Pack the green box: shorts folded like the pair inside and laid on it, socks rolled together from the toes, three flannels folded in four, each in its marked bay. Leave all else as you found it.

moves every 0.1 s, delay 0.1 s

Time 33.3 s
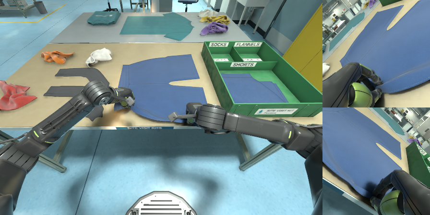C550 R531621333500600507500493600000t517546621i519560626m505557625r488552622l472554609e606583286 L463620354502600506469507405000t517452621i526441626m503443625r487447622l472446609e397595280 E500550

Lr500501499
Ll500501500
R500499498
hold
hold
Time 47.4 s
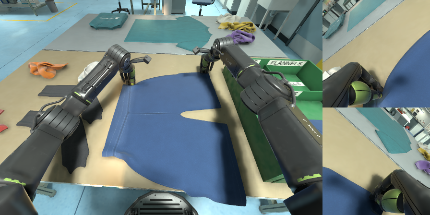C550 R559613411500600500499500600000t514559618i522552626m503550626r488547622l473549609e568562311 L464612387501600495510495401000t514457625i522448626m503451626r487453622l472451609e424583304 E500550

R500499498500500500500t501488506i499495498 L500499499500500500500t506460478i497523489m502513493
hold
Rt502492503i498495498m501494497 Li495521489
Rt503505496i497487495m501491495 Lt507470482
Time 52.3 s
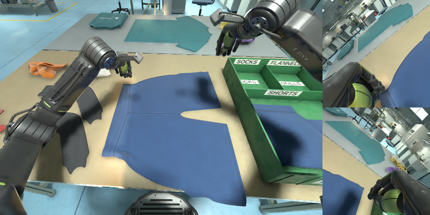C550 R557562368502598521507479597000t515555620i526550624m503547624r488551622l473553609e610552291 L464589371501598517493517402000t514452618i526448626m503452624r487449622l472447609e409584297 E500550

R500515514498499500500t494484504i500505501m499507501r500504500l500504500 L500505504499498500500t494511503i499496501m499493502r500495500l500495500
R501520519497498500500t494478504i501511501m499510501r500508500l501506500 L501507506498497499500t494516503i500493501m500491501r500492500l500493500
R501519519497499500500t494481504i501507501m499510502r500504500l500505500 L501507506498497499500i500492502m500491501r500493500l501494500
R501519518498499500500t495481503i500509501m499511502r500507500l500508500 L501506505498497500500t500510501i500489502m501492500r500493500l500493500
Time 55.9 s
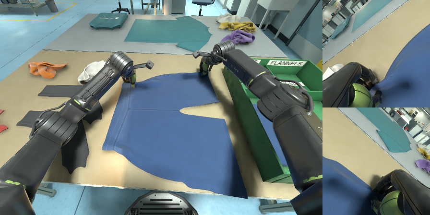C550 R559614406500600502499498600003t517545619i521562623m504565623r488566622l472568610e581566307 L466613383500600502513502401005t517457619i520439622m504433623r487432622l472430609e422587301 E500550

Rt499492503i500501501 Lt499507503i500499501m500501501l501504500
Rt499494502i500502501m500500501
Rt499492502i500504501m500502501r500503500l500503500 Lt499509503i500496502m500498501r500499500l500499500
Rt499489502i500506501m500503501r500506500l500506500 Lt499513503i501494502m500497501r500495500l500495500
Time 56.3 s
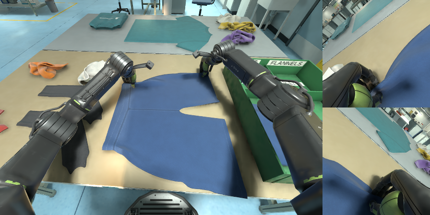C550 R559613406500600502499498600010t516538622i521562624m504564624r488561622l472563610e581566307 L466613383500600503513503401008t516461621i520439624m504435624r487437622l473435609e422587301 E500550

Rt499489502i500506501m500504501r500507500l500507500 Lt499514503i501493501m500496501r500494500l500494500
Rt500490502i500505501m500504501 Lt499513502i500494500
Rt500491502 Lt500512502i500496500m500499500
Rt500491501i501503500 Lt500511502i500499500
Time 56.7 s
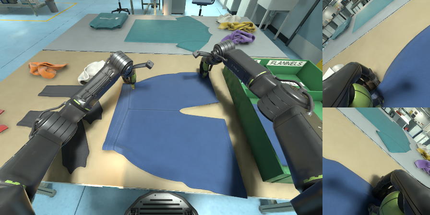C550 R559613406500600502499498600023t515529623i521568625m504568625r488568622l472570610e581566307 L466613384500600503514503401023t515469623i521432625m504431625r487431622l473430609e422587301 E500550

Rt500501500i500498499m500499499r500494500l500494500 Lt500500501i500501500m500501500r500505500l500505500
Rt501510498i500494499m500497499 Lt501485497i500508499m500504499
Rt502521494i499489497m500494498 Lt503472490i499515496m501508497
Rt503529489i499485496m500492498 Lt504469487i499517495m501509497r500503500l500502500
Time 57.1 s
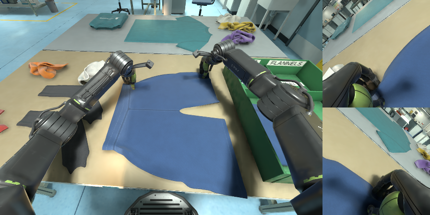C550 R559613406500600502499498600026t515527624i521568625m504568625r488566622l472568610e581566308 L466612384500600502514502401025t515472624i521431625m504432625r487433622l472432610e422587301 E500550

Rt502520492 Lt502484493i500510497r500503500l500503500
Rt501508497i500494498r500498500l501498500 Lt501495499i500505499m500503500r500503500
Rt500502500i501496499m500499500 Lt500500501i500503500m500501501r500503500l500503500
Rt500500501i501496500r500497500l500497500 Lt500501502i500502500r500503500
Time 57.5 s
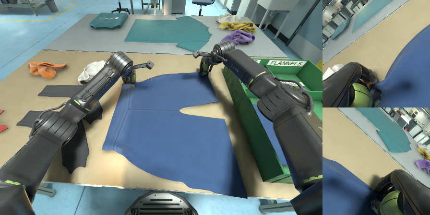C550 R559614406500600502499498600002t516544620i520561624m504562623r488562622l472564610e581566307 L466613383500600503513503401002t516455620i521439624m505438623r487438622l472436609e422587301 E500550

Lt500502501r500503500l500503500
Rt500504499i500495499m500498500l500498500 Lt500500501i500502500m500502500r500503500
Rt501515493i499489496m500495499r500498499l500498500 Lt501491497i500507498m500504499l500502500
Rt502521489i499486494m500493498 Lt502484493i500511497m500506498
Rt503524488i499484494m500493498 Lt503475487i499516494m500508497r500502500l500501500
Rt503524487m500493497r500499500 Lt503475486i499517493m500509496l500501500
Rt503524487i499483493m501492497r500498500l500499500 Lt503475486l500502500
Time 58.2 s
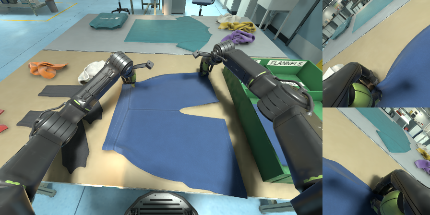C550 R559613406500600502499498600001t517544621i521560624m504560624r488558621l472560610e581566307 L466613383500600503514503401001t516456621i521440624m504441624r487442622l472441609e421587301 E500550

Rt503525487i499481493m501491497l500498500 Lt503474486i499518493r500502500
Rr500498500 Lm500509497
hold
Rt503526485i500480492m500490496r500498500l500498500 Li500519493l500501500
Lt504473485m501510496r500502499
Ll500501500
Rr500499500 Li498519492l500501500
Rt503527485m501490496 Lm500510496
Ri498480492
Rr500499500 Lt503472485i499520492
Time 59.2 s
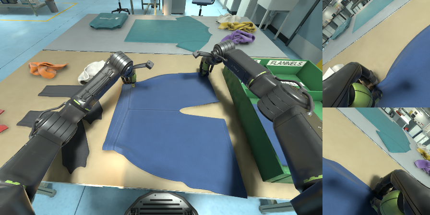C550 R559613406500600503499497600000t517544621i522560625m504560625r487555622l472556610e581566307 L466613384500600503513503401000t516456621i521440625m504442625r487445622l472444609e421587301 E500550

R500501498 L499501498
R500494496l500499500 L499497497499501500500
R499485494500501500500i498479491 L500491496499502500500r501502500l501501500
R500477493501501500500m500490496 L500485496500502500500t503472484m501511495
R499475491501501500500 L499482495500502500500
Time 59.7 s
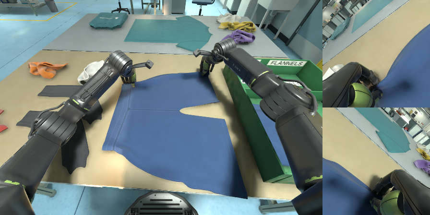C550 R559612405500600502499498600000t517544621i522560625m504559625r487554622l472556610e583565306 L466612383500600502513502401000t517456622i522440625m504442625r487446622l472444609e421587300 E500550

R499476489502501500500t501527485r500499500 L499485495501502500500i497521491r500501500
R499478489502501500500m501493497l501499500 L500489496502502500500
R500478488502501500500t501526485r500499500e511499495 L500492496502502500500
R499478488502501500500e511498494 L500492496502502500500
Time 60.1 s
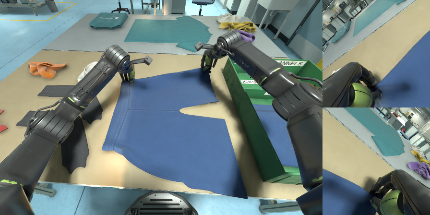C550 R558601401500600505501495600000t519546621i526559626m504554623r487553622l472555610e589563304 L466606381500600504509504400000t516455622i517440625m504443625r488447622l473445609e419585301 E500550

R499478487502501500500e509496497 L499492496502502500500
R499477488502501500500e509494496 L499492496502502500500
R499478487502501500500 L499492496502502500500
R498478487502500500500 L500492496503502500500
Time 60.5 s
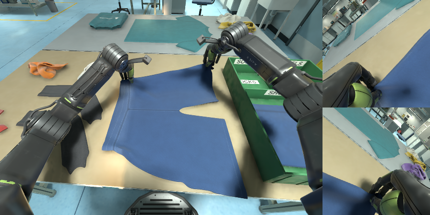C550 R558593397500600508503492600000t519546621i526559626m504554623r487553622l473554610e594561302 L466603380500600506506506400000t516455622i516440625m504443625r488447622l473445609e417585300 E500550

R499478488502500500500 L500492496
R499478488502501500500 L500492496502502500500
R499480485502501500500 L499492495502502500500
R498482481502501500500t501526485 L499492494502502500500
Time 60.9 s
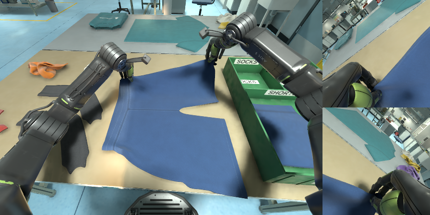C550 R558584392500599512503488599000t519546621i526560626m504555623r487553622l473554610e598558300 L466600379500600509504509401000t516455622i516440625m504443625r488447622l473445609e416585299 E500550

R499484479502501500500 L499492493502503500500
R499484479502501500500 L500491493502503500500
R499484479502501500500m500493497r500499500 L500492493502503500500
R499484479502501500500 L500492493502503500500
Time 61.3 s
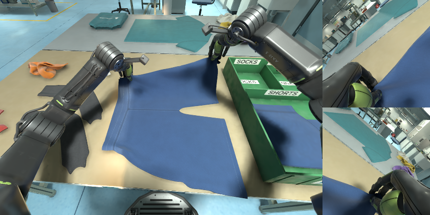C550 R557576384501599516505484599000t519547621i526560626m504555624r487553622l473554610e604557296 L466597376500599513499513401000t516455622i516440625m504443625r488447622l473445609e414585298 E500550

R498484479502500500500 L499492493502503500500
R498484479502500500500t501526485i494478491 L499492493502503500500
R498483479502501500500 L499492493502502500500
R499484480t501526485l500499500 L499492494502502500500
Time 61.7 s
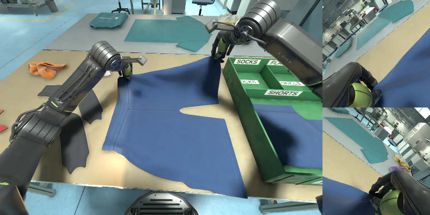C550 R557570375501598519506481598000t519547621i528559626m504553623r487552622l473554610e608555293 L466594374501599516495516401000t516455622i516440625m504443625r488447622l473445609e411585297 E500550

R499490487i489483493m501493497r500499500 L500494495
R500496495500500499500
Rt503525486i491481492
R499499499500500500500i497476489
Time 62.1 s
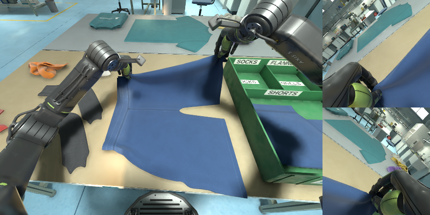C550 R557566370502598521507479598000t517550620i523560627m503555624r487551622l473553610e610553291 L466592372501598518493518402000t516455622i516440625m504443625r488447622l473445609e410585297 E500550

Ri501474489l500499500
hold
R500498499t502525485m501493497
hold
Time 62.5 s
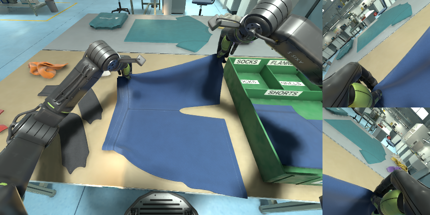C550 R557566370501598521507479598000t518550621i516562627m504554624r488551622l473553610e610553291 L466592372501598517493517402000t516455622i516440625m504443625r488447622l473445609e410585297 E500550

R500498500
R500498500
hold
hold
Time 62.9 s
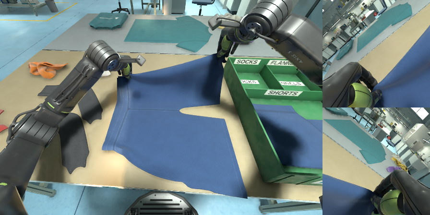C550 R557566370502598521507479598000t518550621i516562627m504553624r488551622l473552610e610553291 L466592372501598517493517402000t516455622i516440625m504443625r488447622l473445609e410585297 E500550

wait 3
B499500500
B491501500
B478502500
L499497496 B464503499
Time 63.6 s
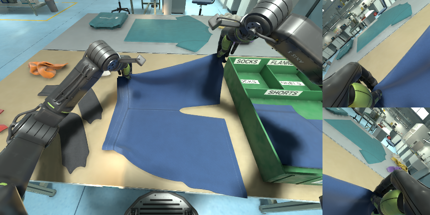C550 R557566370501598520507480598000t518550621i516562627m504553624r488551622l473552610e610553290 L466592372501599517493517402000t516455622i516440625m504443625r488447622l473445609e410585296 E500550

B452503499
B443504499
B440504500
B441504500
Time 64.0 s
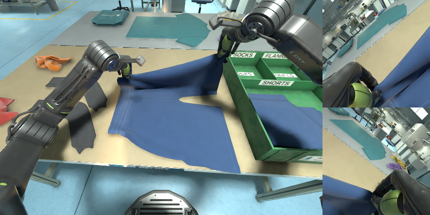C550 R557565369501598521507479598000t518550621i516562627m503553624r488551622l473552610e610553290 L466591371501598518493518402000t516455622i516440625m504443625r488447622l473445609e410585296 E500550

B446504500
B454504499
B466503499
B480501500
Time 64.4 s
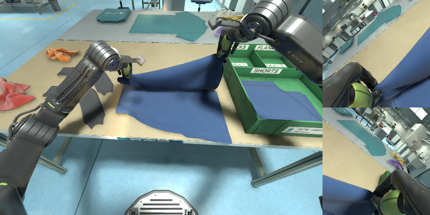C550 R557565371501598521507479598000t518550621i516562627m503553624r488551622l473552610e609553290 L466592373501598518493518402000t516455622i516440625m504443625r488447622l473445609e410585296 E500550

hold
Ri503473489
hold
Rt501525485
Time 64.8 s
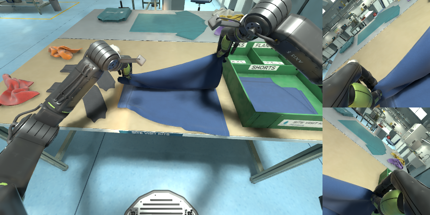C550 R557565371502598521507479597000t518550621i517562627m504553624r488551622l473552610e610553293 L466592373501598518493518402000t516455622i516440625m504443625r488447622l473445609e410585298 E500550

Rr500499500
hold
Rm500498499
hold
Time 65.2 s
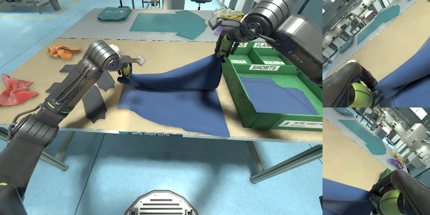C550 R557565370502598521507479598000t522550621i525562627m504548621r487550622l473552610e610553291 L466592372501598518493518402000t516455622i516440625m504443625r488447622l473445609e410585297 E500550

hold
hold
Rl500499500
hold
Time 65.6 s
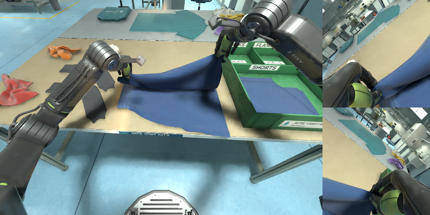C550 R557566370502598521507479598000t522550621i525562627m504548621r488550622l473552610e610553291 L466592372501598517493517402000t516455622i516440625m504443625r488447622l473445609e410585297 E500550

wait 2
R500499499
Re500498499 L499500499e500498498
Re501495499 Le499495497
R499499499e502493498 Le499493496
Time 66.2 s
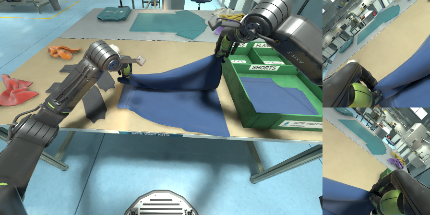C550 R557566370502598521507479598000t522550621i525562627m504548621r488550622l473552610e610553291 L466592372501598517493517402000t516455622i516440625m504443625r488447622l473445609e410585296 E500550

Re502492498 Le499492495
Re502490497 Le499490494
Re502490497 Le499490493
Re502490497 Le499489493
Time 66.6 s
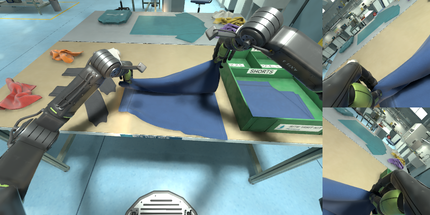C550 R557573370501598521507479598000t522550621i525562627m504548621r488550622l473552610e611556290 L466599372501598517493517402000t516455622i516440625m504443625r488447622l473445609e410588294 E500550

Re502489497 Le499489494
Re502489497 L499499498e500490494
R500499498e501491498 Le500491495
Re501493498 L500498499e500492497
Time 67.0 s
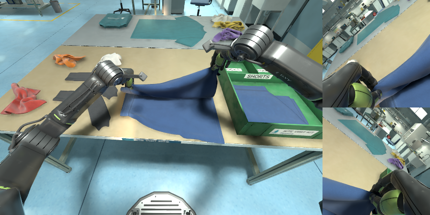C550 R557581370502598521507479598000t522550621i525562627m504548621r488550622l473552610e612560289 L466608372501598517493517402000t516455622i516440625m504443625r488447622l473445609e409592291 E500550

Re500495499 Le500494498
R499498499
hold
hold
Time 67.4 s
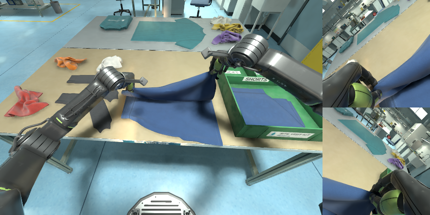C550 R557585370502598521507479598000t522550621i525562627m504548621r488550622l473552610e612562288 L466612372501598517493517402000t516455622i516440625m504443625r488447622l473445609e409594290 E500550

hold
hold
hold
R500503489502498500500 L499500496503501500500
R500508480504496500500 L499503492506501500500
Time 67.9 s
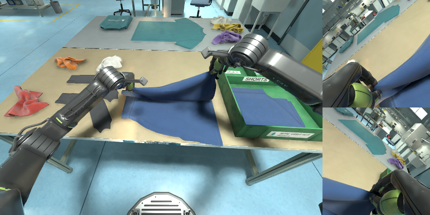C550 R557585370501598521507479598000t522550621i525562627m504548621r488550622l473552610e612562288 L466612372501598518493518402000t516455622i516440625m504443625r488447622l473445609e409593290 E500550

R500510475505496500500 L499505490507501499500
R499510475505495501500 L500504490507501499500
R499511476505495501500 L499505491507501499500
R500511477505495500500 L500505491507501499500
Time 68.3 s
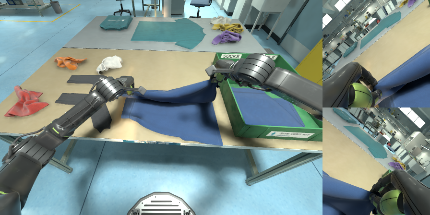C550 R557589361500596527501473596000t522550621i525562627m504548621r488550622l473552610e618564280 L465614369502596527492527404000t516455621i516440625m504443625r488447622l473445609e406597285 E500550

R500511477504495500500 L499505492507501499500
R499511477504496500500 L499505491507502500500
R499510477505496500500 L499505491507502500500
R499510476505495500500 L499505491507501499500
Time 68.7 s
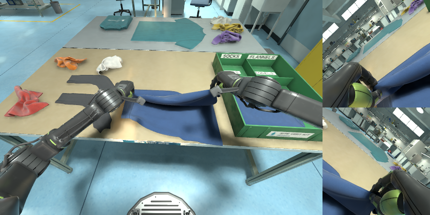C550 R557595351497594535494465593000t522550621i525562627m504548621r488550622l473552610e624566271 L465616366504593537490538408000t516455621i516440625m504443625r488447622l473445609e402600279 E500550

R500511476505495501500 L500505491507501499500
R499510478504495501500 L500505492507501499500
R498509484503496500500e504507484 L499503494505501499500
R498507490502497500500e500517487 L498502496503501500500
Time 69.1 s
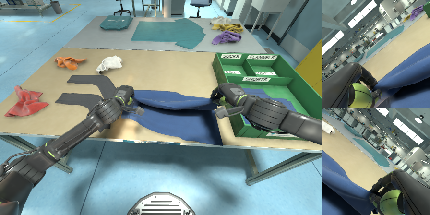C550 R556600342494591541487459590000t522550621i525562627m504547621r488550622l473552610e628566261 L466619363506588546489547412000t516455621i516440625m504443625r488447622l473445609e400604273 E500550

R499506494502498501500e498523486 L499502498503500500500
R492505495503497501500e492535488 L500502498503500499500
R490504495503496501500e484549486 L500501497502501499500
R500507494502499500500e480559474 L499501497502501500500
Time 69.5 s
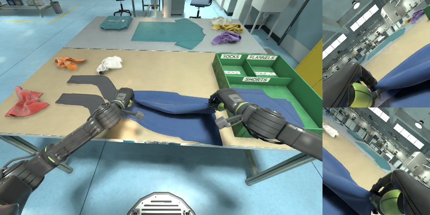C550 R555603340492590544485456588000t522550621i525562627m504547621r488550622l473552610e627576255 L466620363506587550489550414000t516455621i516440625m504443625r488447622l473445609e400605270 E500550

R507512490503500500500e471565460 L499503496504501500500
R506518485504498501500e463562449 L499505494505501499500
R504522483505497501500e463549446 L500506493506501499500
R502522483506497501500e471530450 L500506493507502499500
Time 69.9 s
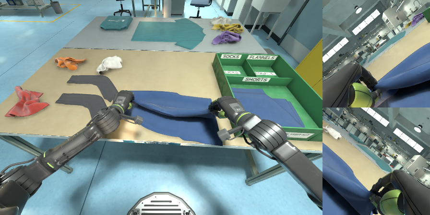C550 R556609336489588547482452586000t522550621i525562627m504547621r488550622l473552610e615602240 L465622362508584554488554417000t516455621i516440625m504443625r488447622l473445609e399607267 E500550

R501523483507496501500e480516454 L499507493507502499500
R501523483507496501500e487505458 L499507494507502499500
R501517487505497501500e492500471 L500505495506501499500
R500507494e497499487 L500502497
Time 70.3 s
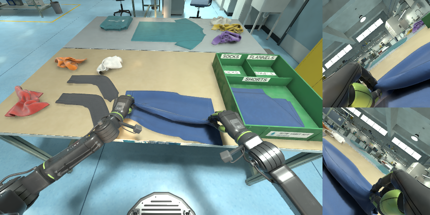C550 R557618330485583554478444580000t522550621i525562627m504547621r488550622l473552610e606610220 L465625360511578562487563423000t516454621i516439625m504443625r488447622l473445609e399610261 E500550

Re499500498
R499499500
hold
hold
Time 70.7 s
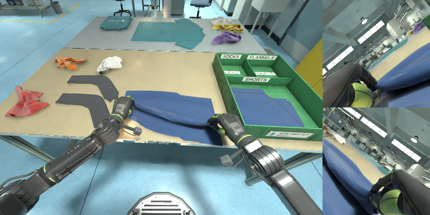C550 R557621328484582555478442579000t522550621i525562627m504547621r488550622l473552610e605610217 L465625359511576564487565425000t516454621i516439625m504443625r488447622l473445609e399611259 E500550

hold
hold
R500500500
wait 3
Rt497521488i495476490m501500500r500501500l500501500 Lt503477488i504520492m501509496
Rt495505497i496485494m500506502r500505500l500505500 L500498499t501491496i504513496m500504498r500496500l499497500
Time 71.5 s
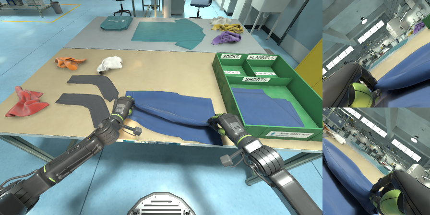C550 R557621328484582555478442579000t522550621i525562627m504547621r488550622l473552610e605610217 L465625359511576564487565425000t516454621i516439625m504443625r488447622l473445609e399611259 E500550

R499498499t493489503i495495498m500511504r500508500l499509500 L500497499t498507502i503504499m500499500r500493500l500494500
Rt493483504i497499499m499512504r500508500l500506500 L499497499t497514503i501498500m500495500r500492499l499492500
Rt493479504i497502498m500513503r500509500l500508500 L499497499t496515503i501497500m500494500r500493500l500493500
Rl500506500 L500497499t498513501i501494500m500494500r500494500l500494500
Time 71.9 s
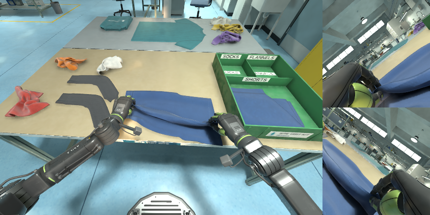C550 R556620328484582555478442579001t518541623i522559626m504557624r488557621l472559609e605610217 L465625359511576564487565425006t516461623i521441625m504441625r488441622l472439609e399611259 E500550

R500498499t499492500i499505499m500506500r500506500l500507500 L500497499t499506500i500496500m500496500r500495500l500495500
Ri500505501m500504500r500505500l500506500 L500497499t500503500i500495500m500496500r500495500l500495500
Rt501497500i501505501m500503500r500505500l500506500 Lt501502500m500497500r500496500l500496500
R500499500t501496500i500506500m500505500r500506500l500506500 L500497500t501504500i500495500m500495500r500495500l500494500
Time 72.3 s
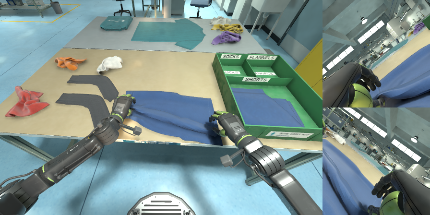C550 R556620328484582555478442579023t514527624i521565625m504566625r488565621l472567610e605610217 L465624359511576564487565425024t514473624i521434625m504434625r488434621l472432609e399610259 E500550

Rt500496500i500504500l500505500 L499497499r500496500
R500498500t500496500i500504500m500504500r500504500l500504500 L499497499t500504500i500495500m500495500r500496500l500495500
Rt500496500i500504500m500504500r500504500l500504500 L500498499t500504500i500496500m500496500r500496500l500496500
R499498499t500495500i500505500m500504500r500505500l500505500 L500497499t500505500i500495500m500495500r500495500l500496500
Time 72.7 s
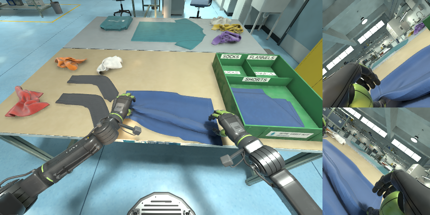C550 R556620328484582555478442579032t515524624i521570625m504571625r487571621l472573610e605610217 L465623358511576564487565425032t515477624i521430625m504429625r488429621l472427610e398610259 E500550

Rt500495500i500504500m500504500r500504500l500504500 Lt500505500i500496500m500496500r500496500l500496500
R500499499t500495500i500504500m500504500r500504500l500504500 L499497500t500505500i500495500m500496500r500496500l500496500
Rt500496500i500504500m500504500r500504500l500504500 L500497499t500504500m500496500r500496500l500496500
R500498498500499500500t500495500i500505500m500505500r500505500l500505500 L499496497499501500500t500505500i500495500m500495500r500495500l500495500
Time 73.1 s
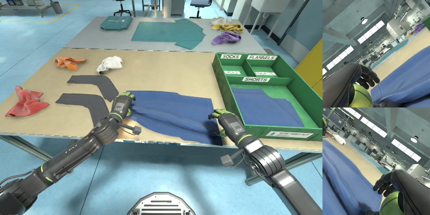C550 R556620328484582555478442579044t515517624i521576625m504576625r487577622l472579610e605610217 L465622358511576564487565425045t515483625i521423625m504423625r488423621l472421610e398610259 E500550

R501494489499497500500i500504500m500504500r500504500 L497493487497501501500r500496500
R502489480497495499500t500495500i500504500m500504500r500504500l500504500 L494489477496502501500t500505500i500495500m500496500r500495500l501496500
R502487475497493499500i500504500m500504500r500504500l501503500 L493487470495502501500m500497500l501497500e478483492
R503486477496493499500 L492486471494502501500
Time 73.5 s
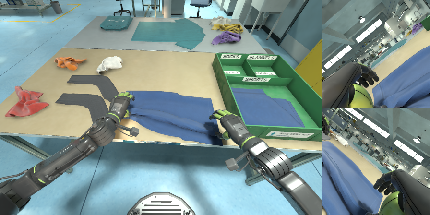C550 R557617323483583553474444579054t514512624i521582625m504582625r487582622l472584610e610605214 L464620353511579561485562423055t515488625i521418625m504418625r488418622l472415610e394607257 E500550

R504484486495495498500 L489482479493502501500
R503488496 L487480488492502502500
R501495501 L490486495
L496494499498501500500
